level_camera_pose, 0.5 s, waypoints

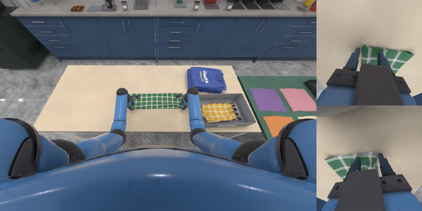R 223 838 445, -9 99 6, 0 6 -100, 55. L -235 839 439, 8 99 6, 0 -6 100, 55. Base. Head 0 62. Camera 863, 0 88 47, 100 0 0
R556710361491599506500506400055 L441710360508599506500494600055 B500500500 E500500

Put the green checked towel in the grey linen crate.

R556708350491600504500504400055 L441708349509600504500496600055
